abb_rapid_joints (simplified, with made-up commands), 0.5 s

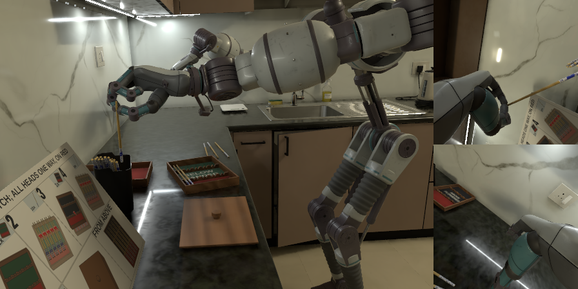R joints 73 65 -40 121 -124 82 -135, 676 -331 1066, 0 0 -100, 100 0 0, 119, tips 21 -14 152, 30 130 154, 6 130 154. L joints 129 71 -119 95 -20 -33 75, 896 574 1149, 73 52 -45, -68 45 -58, 0, tips 24 -50 133, 28 -67 135, 9 -55 81. Torso joints 474. Base. Camera 815 1361 1284, -16 -95 -28, -98 18 -4
T_ROB_R: MoveAbsJ [73.2,65.4,-40.3,120.7,-124.3,81.8,-135.4], v10, fine, tool0;
T_ROB_R: g_MoveTo 119.0;
T_ROB_R: Set_thumb [21.3,-13.6,151.9];
T_ROB_R: Set_index [30.0,129.6,153.6];
T_ROB_R: Set_middle [5.7,130.3,154.5];
T_ROB_L: MoveAbsJ [128.6,71.0,-118.9,94.7,-19.5,-33.2,74.6], v10, fine, tool0;
T_ROB_L: g_MoveTo 0.0;
T_ROB_L: Set_thumb [24.5,-50.2,132.7];
T_ROB_L: Set_index [27.9,-67.0,135.3];
T_ROB_L: Set_middle [8.8,-55.2,81.4];
Set_torso [473.5];
Set_base [0.0,0.0,0.0];

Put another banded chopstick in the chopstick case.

T_ROB_R: MoveAbsJ [73.3,65.4,-40.2,120.7,-124.3,81.9,-135.4], v10, fine, tool0;
T_ROB_R: Set_index [30.0,129.5,153.6];
T_ROB_R: Set_middle [5.7,130.2,154.5];
T_ROB_L: MoveAbsJ [130.0,72.1,-118.4,93.9,-17.8,-30.6,72.6], v50, fine, tool0;
T_ROB_L: Set_thumb [25.0,-53.3,131.2];
T_ROB_L: Set_index [28.4,-63.7,133.6];
T_ROB_L: Set_middle [8.8,-55.2,81.3];
Set_base [-0.1,0.1,0.0];
